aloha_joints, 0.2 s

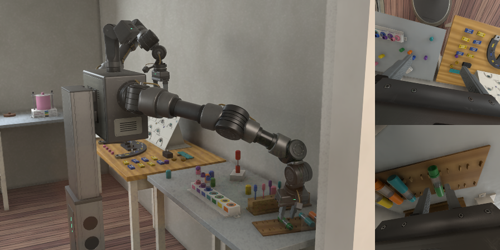R joints 79 56 -123 41 -50 48 12, 503 -614 49, 9 38 -92, -97 24 0, 33. L joints 137 28 -94 138 -69 41 -154, 331 159 422, 0 0 -100, 0 100 0, 110. Torso joints 845. Base. Camera -492 -1811 734, 43 88 -21, 90 -44 -2
[2.386, 0.488, -1.638, 2.401, -1.199, 0.709, -2.685, 1.00, 1.375, 0.975, -2.140, 0.720, -0.864, 0.834, 0.215, 0.30, 0.845, 0.000, 0.000, 0.000]

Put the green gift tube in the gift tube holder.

[2.386, 0.487, -1.638, 2.400, -1.199, 0.709, -2.686, 1.00, 1.309, 0.939, -2.131, 0.653, -0.816, 0.864, 0.234, 0.30, 0.845, 0.000, 0.000, 0.000]
